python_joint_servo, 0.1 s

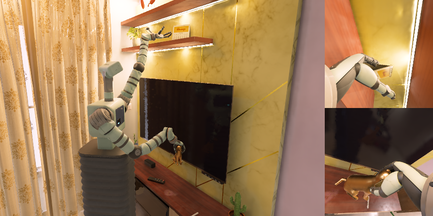R joints 38 -8 -32 77 30 -86 61, 482 112 1044, -6 20 -98, 97 26 0, 33, tips 12 20 104, 17 68 107, 3 63 106. L joints 149 45 52 32 120 87 -109, 355 478 1989, 77 -32 55, -57 -73 37, 81, tips 12 9 104, 18 -86 105, 3 -89 105. Torso joints 449. Camera 497 -1324 1672, -10 98 -20, 99 10 1
right.servo_j([0.661, -0.139, -0.562, 1.348, 0.531, -1.499, 1.067])
right.gripper.move(0.033)
right.move_thumb(0.012, 0.020, 0.104)
right.move_index(0.017, 0.068, 0.107)
right.move_middle(0.003, 0.063, 0.106)
left.servo_j([2.602, 0.778, 0.902, 0.557, 2.097, 1.521, -1.894])
left.gripper.move(0.081)
left.move_thumb(0.012, 0.009, 0.104)
left.move_index(0.018, -0.086, 0.105)
left.move_middle(0.003, -0.089, 0.105)
torso.move(0.449)

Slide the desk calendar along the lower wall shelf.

right.servo_j([0.661, -0.138, -0.560, 1.350, 0.534, -1.501, 1.066])
right.gripper.move(0.018)
right.move_thumb(0.013, 0.046, 0.095)
right.move_index(0.016, 0.063, 0.107)
right.move_middle(0.004, 0.042, 0.097)
left.servo_j([2.585, 0.777, 0.878, 0.552, 2.092, 1.445, -1.929])
left.gripper.move(0.080)
left.move_thumb(0.013, 0.009, 0.104)
left.move_index(0.018, -0.087, 0.105)
left.move_middle(0.003, -0.088, 0.105)
